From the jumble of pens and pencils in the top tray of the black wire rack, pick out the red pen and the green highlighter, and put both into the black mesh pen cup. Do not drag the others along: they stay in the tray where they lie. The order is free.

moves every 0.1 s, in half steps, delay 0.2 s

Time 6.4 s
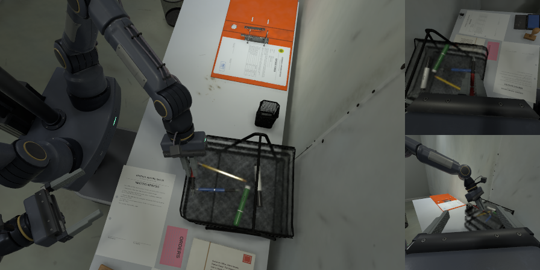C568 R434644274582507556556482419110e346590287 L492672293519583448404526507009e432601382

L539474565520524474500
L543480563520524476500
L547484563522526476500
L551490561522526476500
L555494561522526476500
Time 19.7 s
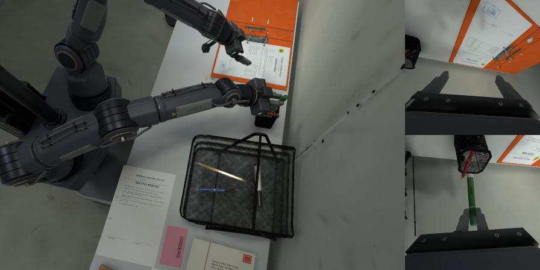C568 R565689358584551518484491598015e443644319 L539695418559577524482484597110e439605406

hold
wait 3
R496498496
hold
hold
hold
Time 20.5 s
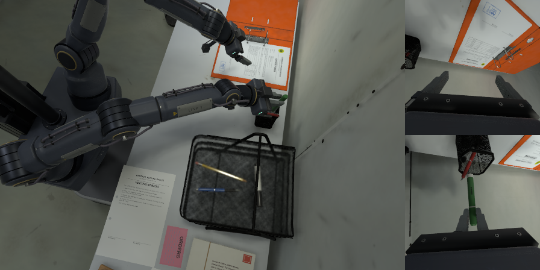C568 R565690358585550518483493598015e443644319 L539695418559577524482484597110e439605406

R494516498
R490538500
R488564502
R486576502
R486580502
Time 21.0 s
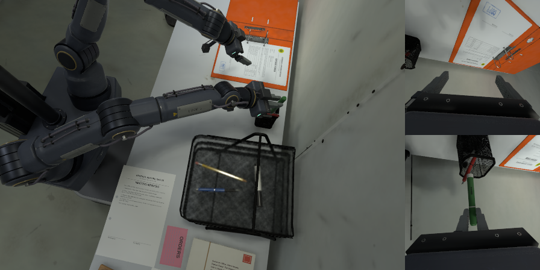C568 R564695358585550518483493598015e443645321 L539695418559577524482484597110e439605406

R486566502
R488546502
R492530500500500500510
R496512500
hold
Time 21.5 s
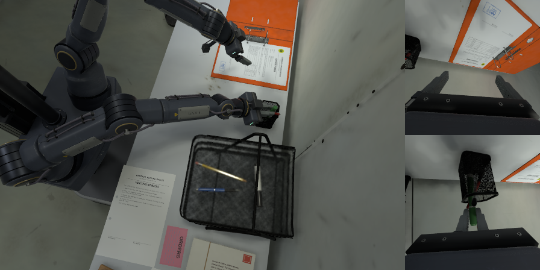C568 R562712359585550518483493598015e443651326 L539695418559577524482484597110e439605406

hold
R496498498
hold
hold
hold
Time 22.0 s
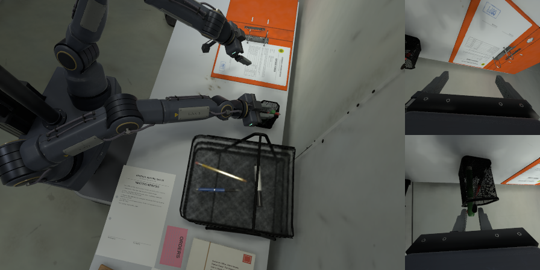C568 R562713359585550518483493598025e443652326 L539695418559577524482484597110e439605406

hold
R490488496
R480476496500500500503
R462454493
R446438487500500500540
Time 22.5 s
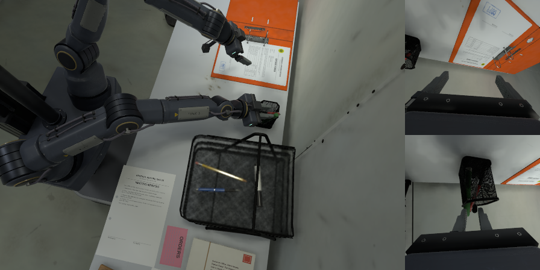C568 R561712358585550518483493598025e442648327 L539695418559577524482484597110e439605406

R428424481500498500539
R418422477500500500540
R418426477500500500540
R428438481500500500539
R444454483
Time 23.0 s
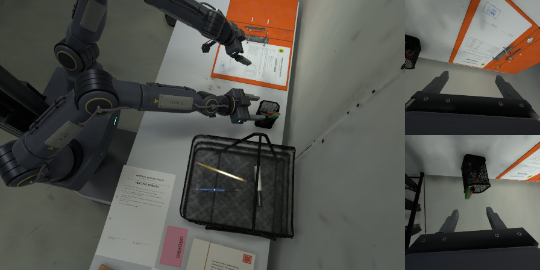C568 R545695355585550519483493598078e427623331 L539695418559577524482484597110e439605406

R462470489
R480484494
hold
hold
hold
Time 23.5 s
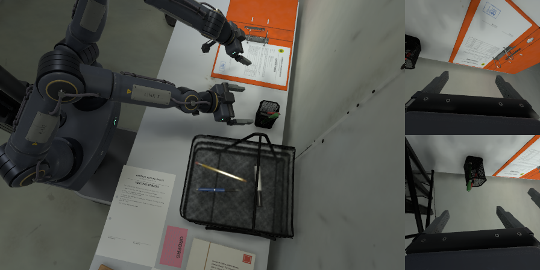C568 R535687352585550519482493598110e419615331 L539695418559577524482484597110e440605406

hold
hold
R498498500
hold
hold
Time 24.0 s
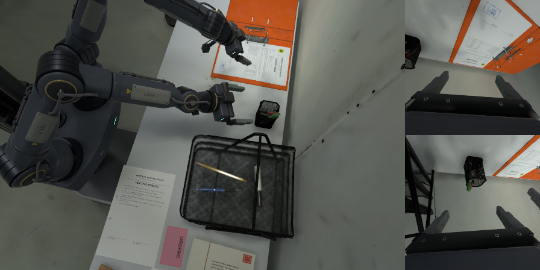C568 R535687352585550519482493598110e419615331 L539695418559577524482484597110e440605406

hold
hold
hold
hold
hold
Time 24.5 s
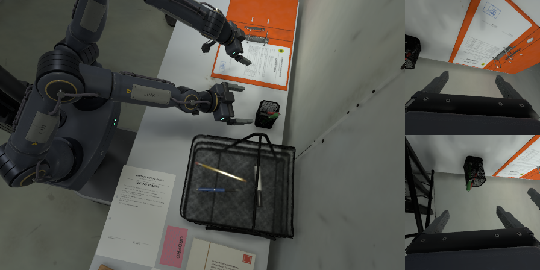C568 R535687352585550519482493598110e419615331 L539695418559577524482484597110e440605406

done
